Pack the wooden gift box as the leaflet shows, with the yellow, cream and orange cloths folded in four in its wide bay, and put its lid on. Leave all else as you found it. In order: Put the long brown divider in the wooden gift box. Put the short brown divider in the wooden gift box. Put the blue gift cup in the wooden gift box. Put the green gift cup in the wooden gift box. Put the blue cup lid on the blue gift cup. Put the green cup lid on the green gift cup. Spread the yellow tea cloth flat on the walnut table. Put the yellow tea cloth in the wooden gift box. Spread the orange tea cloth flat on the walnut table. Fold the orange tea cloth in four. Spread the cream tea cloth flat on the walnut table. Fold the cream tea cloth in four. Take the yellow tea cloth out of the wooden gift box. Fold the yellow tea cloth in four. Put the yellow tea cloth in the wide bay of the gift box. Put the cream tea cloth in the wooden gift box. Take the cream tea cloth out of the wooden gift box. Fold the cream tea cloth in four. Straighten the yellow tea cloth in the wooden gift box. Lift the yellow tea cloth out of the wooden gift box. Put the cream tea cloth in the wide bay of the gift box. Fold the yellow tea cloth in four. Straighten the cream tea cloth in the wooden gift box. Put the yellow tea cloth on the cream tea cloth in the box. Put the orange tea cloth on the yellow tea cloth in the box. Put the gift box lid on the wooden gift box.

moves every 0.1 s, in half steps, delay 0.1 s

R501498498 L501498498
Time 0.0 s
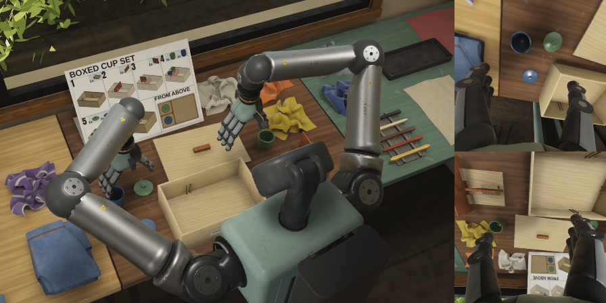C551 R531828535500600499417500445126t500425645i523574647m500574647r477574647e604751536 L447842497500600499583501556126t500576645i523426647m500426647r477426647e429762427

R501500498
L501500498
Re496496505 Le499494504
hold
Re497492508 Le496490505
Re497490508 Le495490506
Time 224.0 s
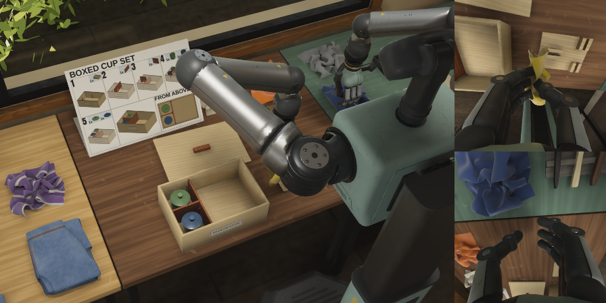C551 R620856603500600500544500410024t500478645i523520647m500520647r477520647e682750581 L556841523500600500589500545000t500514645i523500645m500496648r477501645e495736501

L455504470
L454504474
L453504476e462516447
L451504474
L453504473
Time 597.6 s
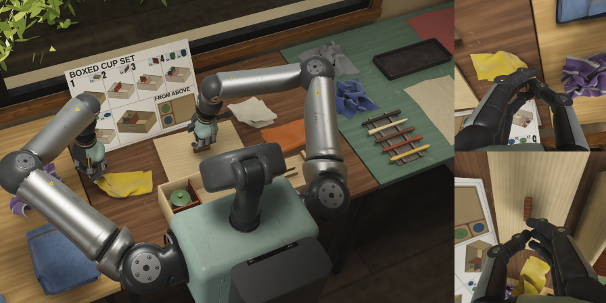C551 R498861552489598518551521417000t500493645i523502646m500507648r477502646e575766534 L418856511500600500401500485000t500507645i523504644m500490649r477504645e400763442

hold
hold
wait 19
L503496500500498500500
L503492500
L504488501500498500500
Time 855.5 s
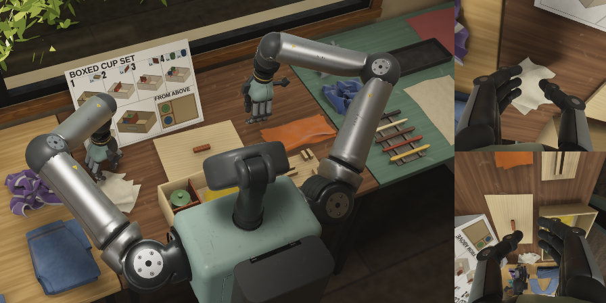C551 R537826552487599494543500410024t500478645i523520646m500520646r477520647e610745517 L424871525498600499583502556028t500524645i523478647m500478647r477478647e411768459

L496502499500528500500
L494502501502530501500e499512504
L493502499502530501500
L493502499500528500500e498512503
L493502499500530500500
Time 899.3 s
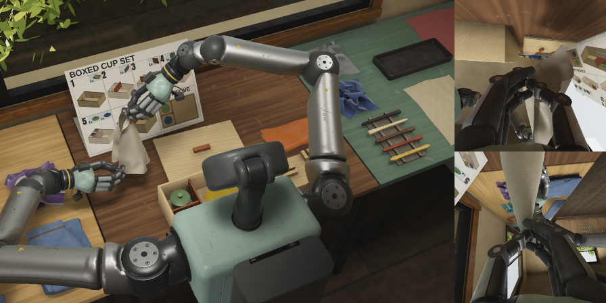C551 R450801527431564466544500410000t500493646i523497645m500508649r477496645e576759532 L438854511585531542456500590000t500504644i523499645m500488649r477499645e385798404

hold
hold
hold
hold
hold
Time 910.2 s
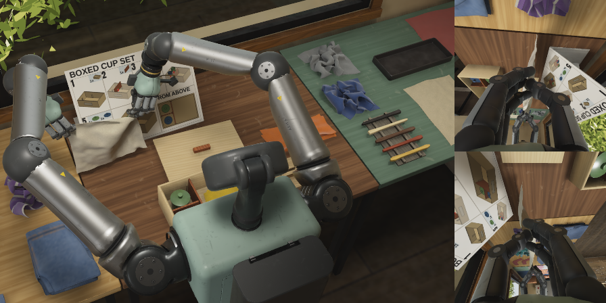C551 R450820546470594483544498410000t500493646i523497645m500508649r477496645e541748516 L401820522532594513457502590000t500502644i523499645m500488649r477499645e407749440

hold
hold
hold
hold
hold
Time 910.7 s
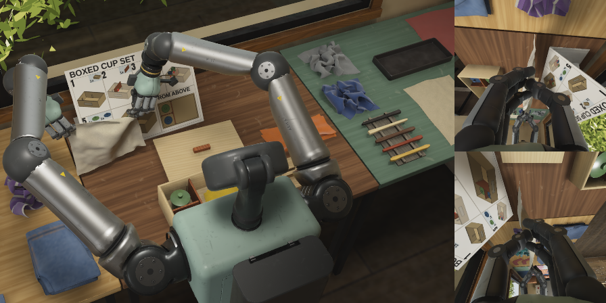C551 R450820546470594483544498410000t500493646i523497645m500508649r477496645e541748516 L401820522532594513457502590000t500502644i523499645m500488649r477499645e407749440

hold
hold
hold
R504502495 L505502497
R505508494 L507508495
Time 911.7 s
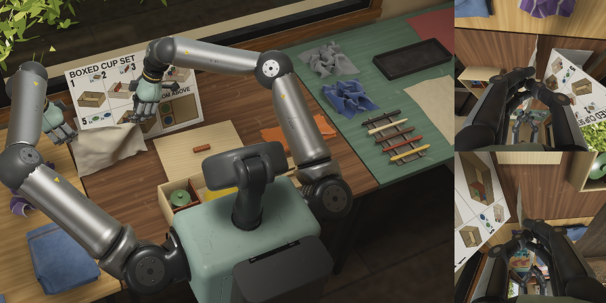C551 R452825543470594483544498410000t500493646i523497645m500508649r477496645e545749519 L402824519531594513457502590000t500502644i523499645m500488649r477499645e403752434

R514522476501500498500 L516522477499500502500
R514524476501500496500 L514524476498500503500
R514524476 L514522476
R514522476501500498500 L514522476498500503500
R514522476502498497500 L516522477
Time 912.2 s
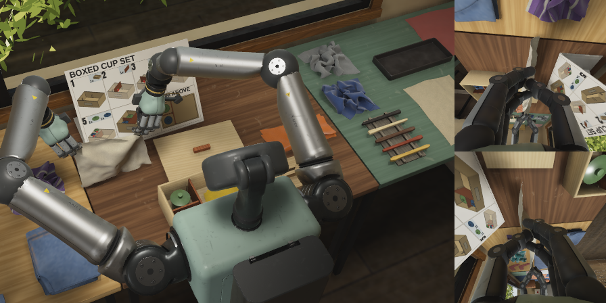C551 R455832536472595484544498410000t500493646i523497645m500508649r477496645e549750522 L406831512530595512457502590000t500502644i523499645m500488649r477499645e398755428

R516522477e498500499 L516522477499500504500
R513522477502500497500 L514524476
R514522476 L514522476498500503500
R513522474501500496500 L514522476498500503500
R516524477 L516522477499500504500
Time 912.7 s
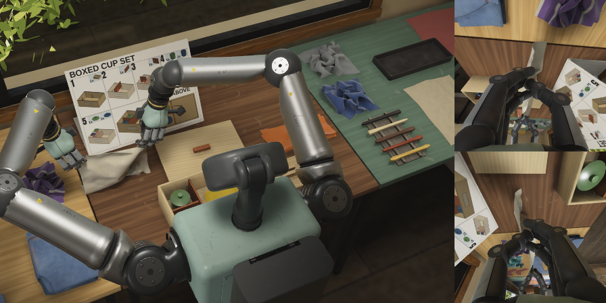C551 R458838530475596486545498410000t500493646i523497645m500508649r477496645e550751522 L409838506527596511457502590000t500502644i523499645m500488649r477499645e395758422

R514524476501500498500 L514522476
R513522477502500497500 L514522476498500503500
R514522476 L514524476
R514522476502500497500 L516524477498500503500
R513522477502500497500 L516522477e489520491
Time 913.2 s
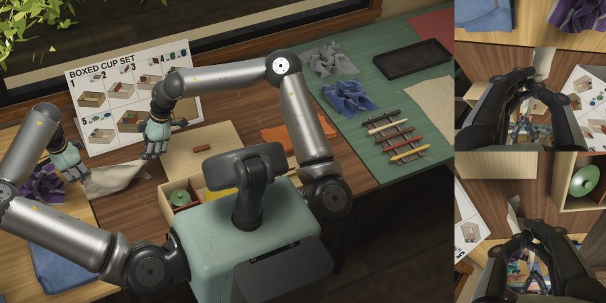C551 R461845524478597487544498410000t500493646i523497645m500508649r477496645e550752523 L412845500524597509456502590000t500502644i523499645m500488649r477499645e393761418

R514522476 L514522476499500504500e489522491
R514522476500500497500 L511522476
R512520479501500496500 L513520480498500503500
R510518480 L512516481
R510514485501500498500 L510514485499500502500
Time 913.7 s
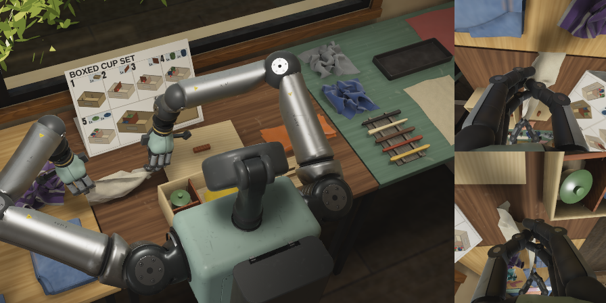C551 R464852518481598488544498410000t500493646i523497645m500508649r477496645e549754524 L415851494521597508456502590000t500502644i523499645m500488649r477499645e390766415

R510510487 L508512486
R507508491501500498500 L507508491499500502500
R506506492 L506504492
hold
hold
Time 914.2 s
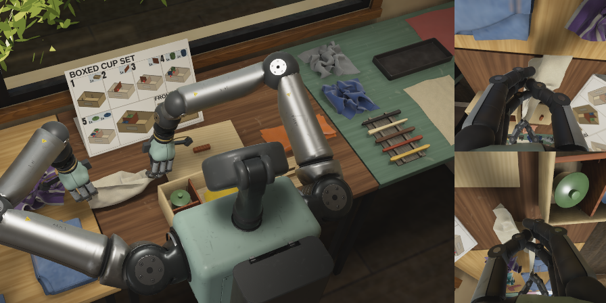C551 R465855515482598489544498410000t500493646i523497645m500508649r477496645e549755524 L416854491520598507456502590000t500502644i523499645m500488649r477499645e390767414

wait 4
R500494503 L500494503
R499488507500500503500 L498488506
R496482512 L496482512501500498500
R495478516498500503500 L495476516502500497500
R492472519498500503500 L492470519502500497500
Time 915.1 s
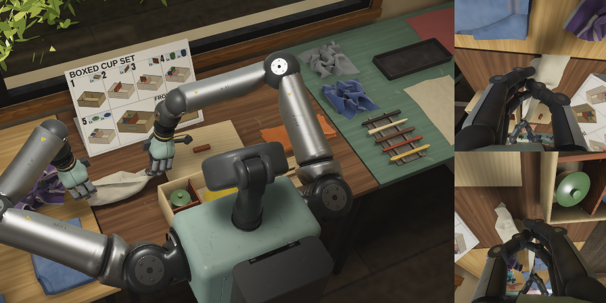C551 R464852517481598489544498410000t500493646i523497645m500508649r477496645e550754524 L415851493521597508456502590000t500502644i523499645m500488649r477499645e390766415

R491466524499500504500 L490466523502500497500
R492464527498500506500 L490464525502500497500
R491466528496500505500 L489464527504500495500
R492466527496500505500 L489466527504500495500
R490466525499500504500 L489466524
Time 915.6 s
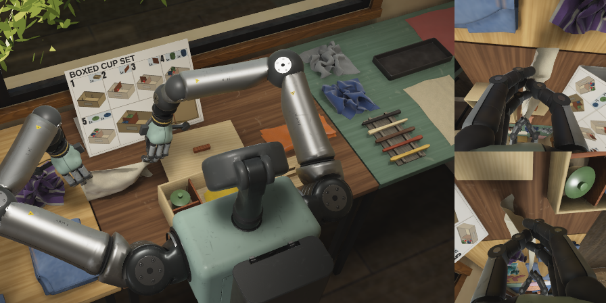C551 R461843524477596486544497410000t500493646i523497645m500508649r477496645e551752523 L412843500525596510456502590000t500502644i523499645m500488649r477499645e392763418

R489464527499500504500 L489464524501500496500
R490466525498500506500 L489464524502500494500
R490466525498500506500 L489466524502500497500e516480525
R490466525499500504500 L490466525502500497500
R492466527499500504500 L490464525502500497500
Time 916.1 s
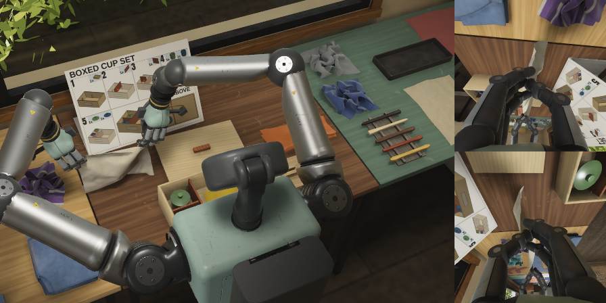C551 R457834532473595484545498411000t500493646i523497645m500508649r477496645e551750522 L408834508529595512456502590000t500502644i523499645m500488649r477499645e396758424

R490468525498500503500 L489466524502500497500
R489468527498500503500 L489466527
R488468529 L488468529501500498500
R489470530 L488470529
R488472529 L488472529
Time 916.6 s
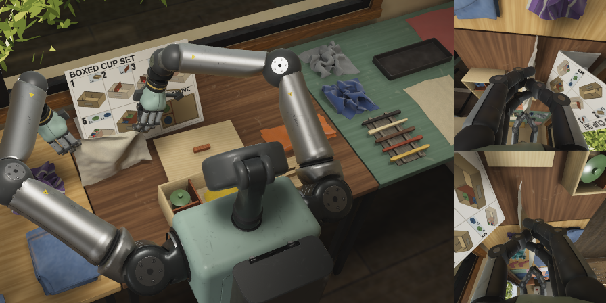C551 R454825540470594483545498411000t500493646i523497645m500508649r477496645e547749519 L404825516532594513456502590000t500502644i523499645m500488649r477499645e401754432

R486476530 L486474530
R485480532 L487480533
R488490531 L488488531
R489498527 L489494527
R490500523 L490500523
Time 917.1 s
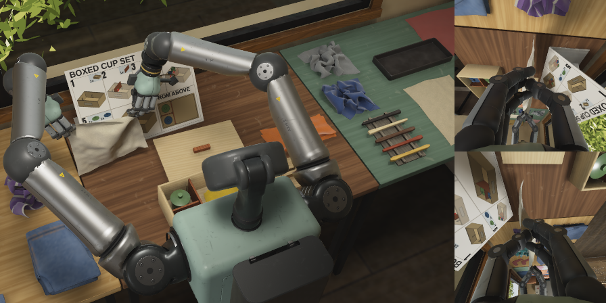C551 R449821549471594483545498411000t500493645i523497645m500508649r477496645e538750516 L400820524532594513456502590000t500502644i523499645m500488649r477499645e409752445

R492500519 L492500519
R496500515 L497500513
R498500509 L499498507
L500498503
hold
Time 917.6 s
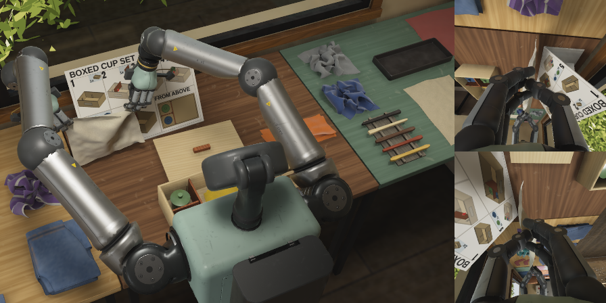C551 R447821553471594483545498411000t500493645i523497645m500508649r477496645e534753514 L398820529532594513456502590000t500502644i523499645m500488649r477499645e413752450

hold
hold
L504498498
hold
hold
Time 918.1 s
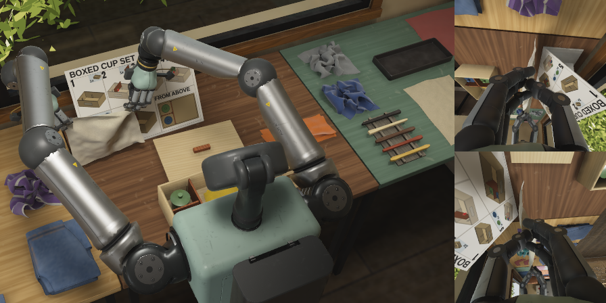C551 R447821553470594483545498411000t500493645i523497645m500508649r477496645e534753514 L397820529532594514456502590000t500502644i523499645m500488649r477499645e413753451

hold
hold
hold
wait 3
R505502497 L505504497
R505508497 L505510494
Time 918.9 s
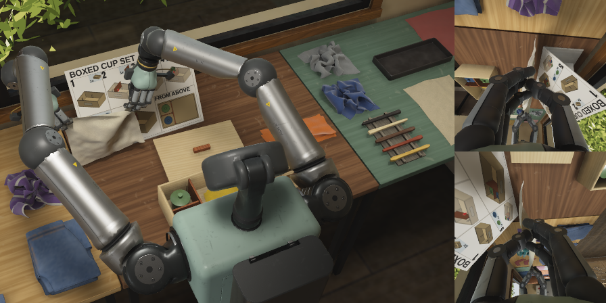C551 R447821553470594483545498411000t500493645i523497645m500508649r477496645e534753515 L398821529532594514456502590000t500502644i523499645m500488649r477499645e412753450

R506514492 L506516492
R507516488 L509518489
R512514481 L513516480
R515512474 L517514472
R519510469 L518510468
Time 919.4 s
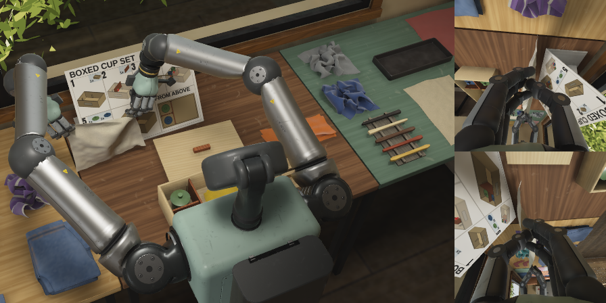C551 R449826549470594483545498411000t500493645i523497645m500508649r477496645e539752518 L399826525532594513456502590000t500502644i523499645m500488649r477499645e406755443

R520510468 L519508466
R520510468e527494511 L519510466
R519510466e524492509 L518512468
R518512468 L518512468
R518514468 L518514468
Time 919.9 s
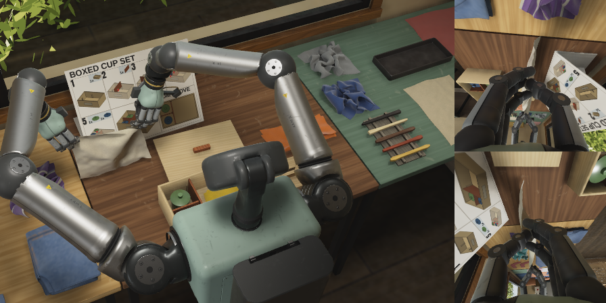C551 R453829541470594483545498411000t500493645i523497645m500508649r477496645e547750521 L404829516531594514456502590000t500502644i523499645m500489649r477499645e399757432

R518516468 L519516469
R518516471 L518518471
R518518471 L518518471
R517520472 L517520472499500502500
R515522474501500498500 L515522474498500503500
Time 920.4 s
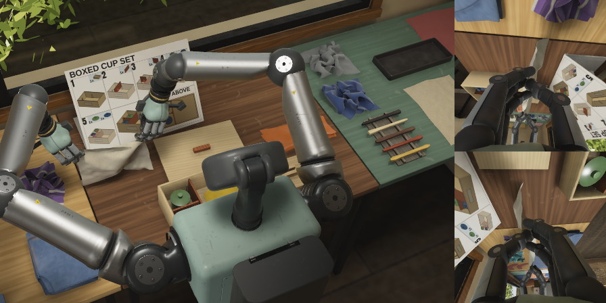C551 R457835533471594483545498411000t500493645i523497645m500508649r477496645e553751524 L408834508531594513456502590000t500502644i523499645m500489649r477499645e394761423

R513524474502500494500 L515524474498502503500
R514524476502500494500 L514524476498500503500
R514526476502500497500 L514524476496500505500
R514524476502500497500 L514524476498500506500
R514524476502500494500 L516524477498500506500
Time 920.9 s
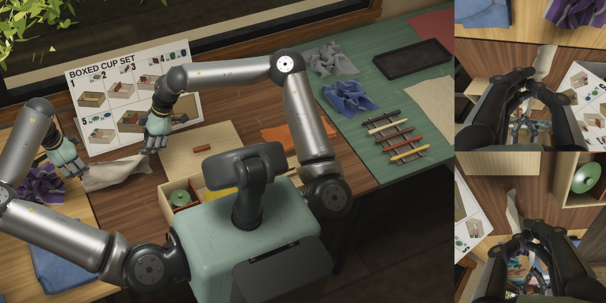C551 R460842526474596485544498410000t500493645i523497645m500508649r477496645e553752524 L411842502527596511457502590000t500502644i523499645m500489649r477499645e392764419

R514526476502500494500 L514524476
R514526476504500495500 L514524476498500503500e497504490
R513524477502500497500 L516524477498500506500
R514524476501500496500 L516524477498500506500
R513522477502500497500 L515522478496500505500
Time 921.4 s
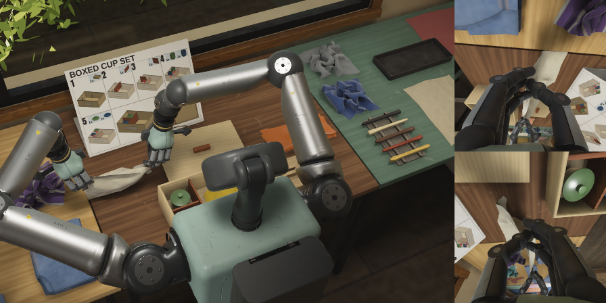C551 R464850520479597487544498410000t500493645i523497645m500508649r477496645e551754525 L414849495523597509456502590000t500502644i523499645m500489649r477499645e390766415

R510518480502500497500 L510518480
R510514485502500497500e488500496 L510514485498500503500
R508512486e489498494 L508512486
R506508489501500498500e491502498 L507508491500500503500
R506506492e493504499 L506506492
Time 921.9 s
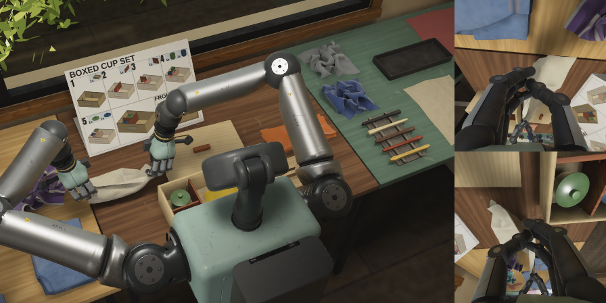C551 R465854516482598489544498410000t500493645i523497645m500508649r477496645e549754524 L416854491520598507457502590000t500502644i523499645m500489649r477499645e390768414

Re494504501
hold
hold
hold
R503492500 L503492500
R502486501499500502500 L502484501501500498500
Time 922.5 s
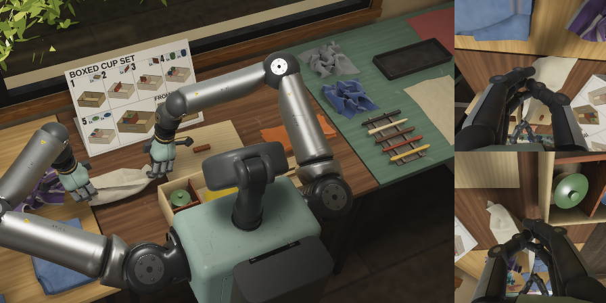C551 R465854515482598489544498410000t500493645i523497645m500508649r477496645e549754524 L416854491520598508457502590000t500502644i523499645m500489649r477499645e389768413

R502478501498500503500 L500476503502500497500
R502470504498500506500 L500470503501500496500
R501462506497500508500 L500462503502500494500
R501458506497500508500 L499456504503500492500
R501456506497500508500 L499456504503500492500
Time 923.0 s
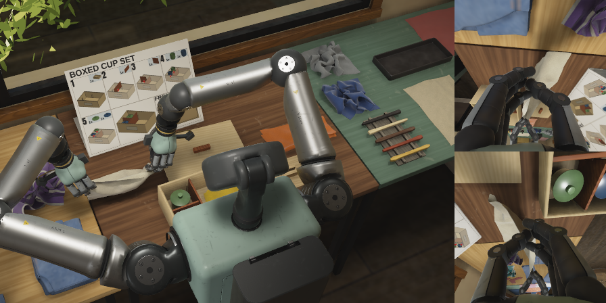C551 R465845517477596487544498410000t500493645i523497645m500508649r477496645e555752525 L416845492525596510457502590000t500502644i523499645m500489649r477499645e390766411

R501456506497500508500 L498456503503500492500
R501456506497500508500 L499456504503500492500
R501456506495500506500 L498454506504500495500
R501456506496500505500 L499454504502502497500e509478502
R498456506 L501456506501500496500
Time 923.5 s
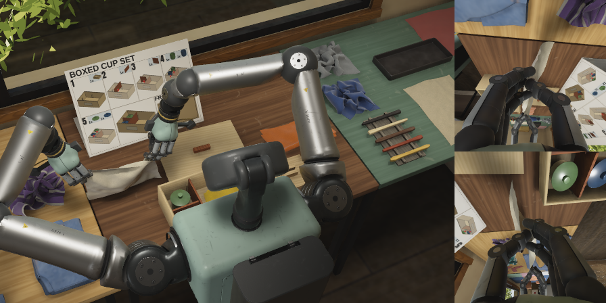C551 R464834518471594483544498410000t500493645i523497645m500508649r477496645e561749525 L415833494531594513457502590000t500502644i523499645m500489649r477499645e391763409

R499456504e501478486 L501456506
R499458504e501478486 L498456506e513472510
R499460504e499484489 L499460504e515466507
R500466503e499488492 L502464504e515472507
R502470504e499490492 L502470504
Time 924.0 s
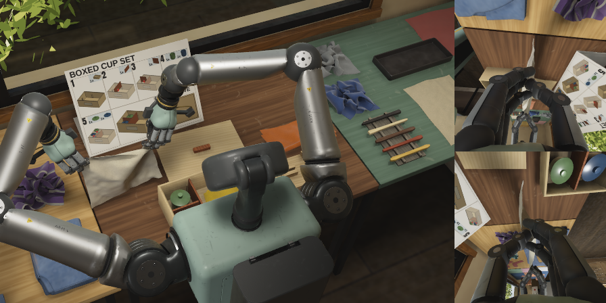C551 R463823520471594483544498410000t500493645i523497645m500508649r477496645e561744522 L414823496532594513456502590000t500502644i523499645m500489649r477499645e393757410

R502476504e498492493 L500476503
R500482503e497494495 L502480501
R500488500e498496496 L503486500e508488503
R503492500 Le506490502
L503496500502502501500
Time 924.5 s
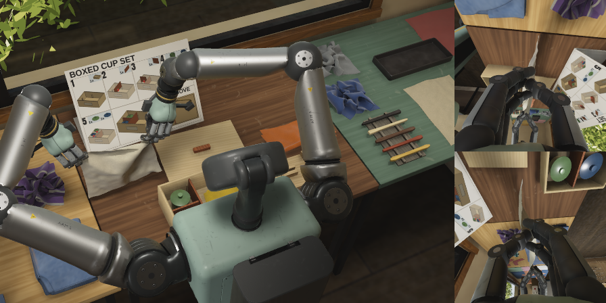C551 R463818521471594483544498410000t500493645i523497645m500508649r477496645e561742520 L414818496532594513456502590000t500502644i523499645m500489649r477499645e396753411

hold
L503498500500500500500
hold
hold
hold
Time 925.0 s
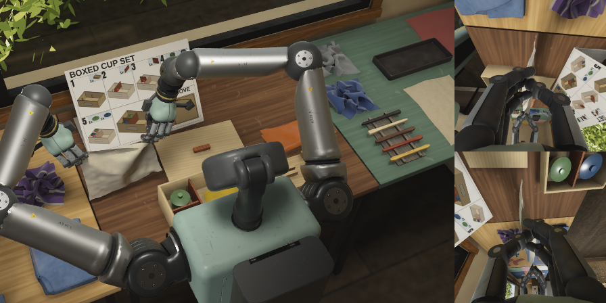C551 R463818521471594483544498410000t500493645i523497645m500508649r477496645e561742520 L414818496532594513457502590000t500502644i523499645m500489649r477499645e396753411

hold
hold
hold
hold
hold
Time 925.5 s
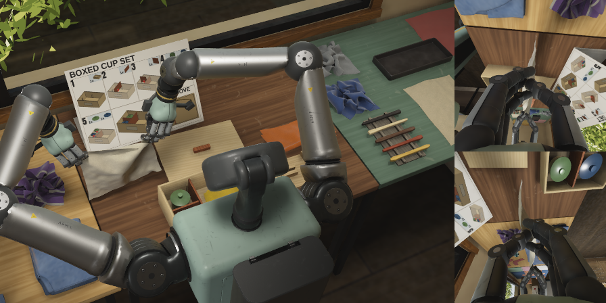C551 R463818521471594483544498410000t500493645i523497645m500508649r477496645e561742520 L414818496532594513457502590000t500502644i523499645m500489649r477499645e396753411

hold
hold
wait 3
R501502498 L501502498
R502508501 L502508501
R500516503 L500516503
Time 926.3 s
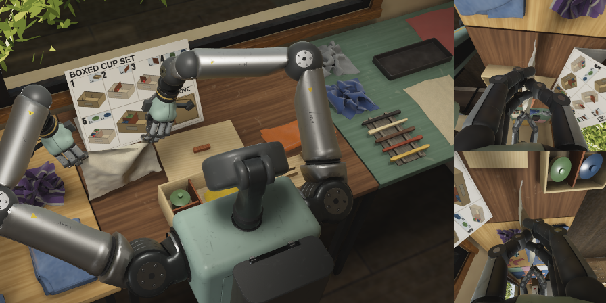C551 R463819521471594483544498410000t500493645i523497645m500508649r477496645e561742520 L413819496532594513457502590000t500502644i523499645m500489649r477499645e396753411

R499520504500500503500 L499520504
R497522510 L497524510
R495522516 L495524516
R491520521500500500500 L493520522
R489518527 L490518525
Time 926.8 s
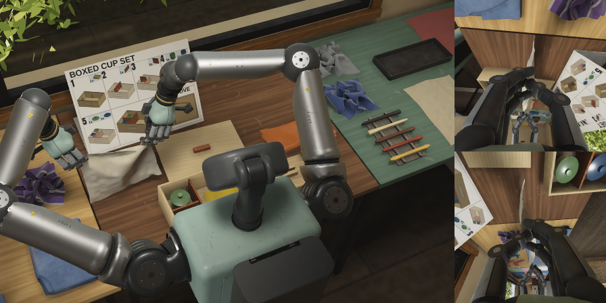C551 R461825524470594483544498410000t500493645i523497645m500508649r477496645e558746522 L412825500532594513457502590000t500502644i523499645m500489649r477499645e395755415

R489518527 L488516529
R490518525 L489518527
R490520525 L490518525
R490520525 L490520523
R490520523 L490522523
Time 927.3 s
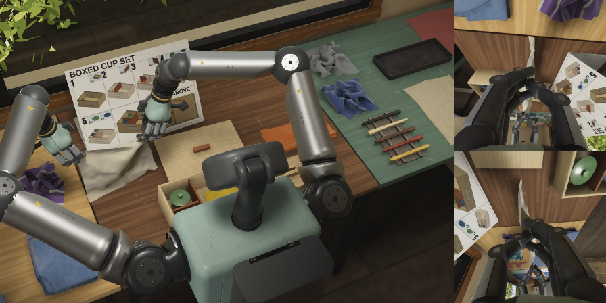C551 R458831532470594483545498411000t500493645i523497645m500508649r477496645e553750523 L408831508532594513457502590000t500502644i523499645m500489649r477499645e396757423

R490522523 L490522523
R491526521 L491522524
R493524522 L491524521
R493526522 L491526521
R491526521 L493524522
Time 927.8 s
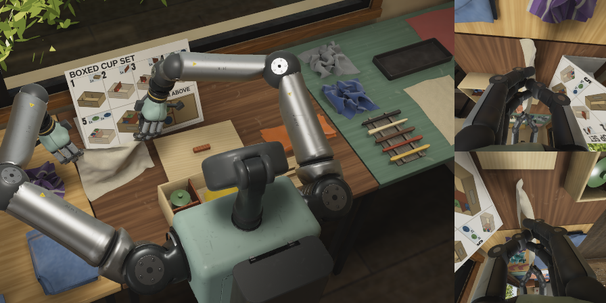C551 R454838538470594483544498410000t500493645i523497645m500508649r477496645e548755524 L405838514532594513457502590000t500502644i523499645m500489649r477499645e397760430

R491524521 L491524521
R493526522 L491526521e502526532
R491526521 L491524521e504524531
R491526521 L491526521
R491524521 L493524522
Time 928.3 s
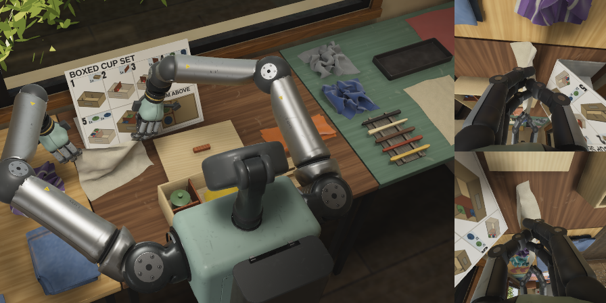C551 R451846545470594483545498410000t500493645i523497645m500508649r477496645e543761524 L401845520532594513457502590000t500502644i523499645m500489649r477499645e398764438

R492524519 L493524522
R494522518 L494522518
R495520516 L493520515502500501500
R496516512 L494514513e506522525
R497512510 L495512509e506524525
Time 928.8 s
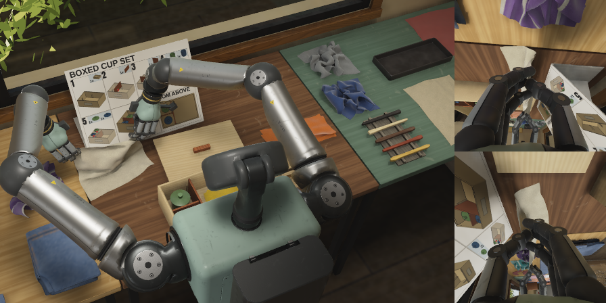C551 R448852550470594483545498411000t500493645i523497645m500508649r477496645e538766524 L399852526532594513457502590000t500502644i523499645m500489649r477499645e400769444

R499510507 L499508507
R499506504 L502504504
L502500501
R503498500
hold
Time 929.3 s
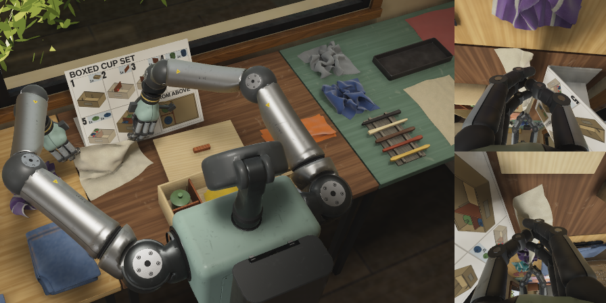C551 R448854552470594483545498411000t500493645i523497645m500508649r477496645e536768524 L398854528532594513457502590000t500502644i523499645m500489649r477499645e400771446

hold
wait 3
R504500498 L507500495499498502500
R504502498500498500500 L509502492498496503500
R504506498498494499500 L511504489498496503500
R506508499500494497500 L514506486498494506500
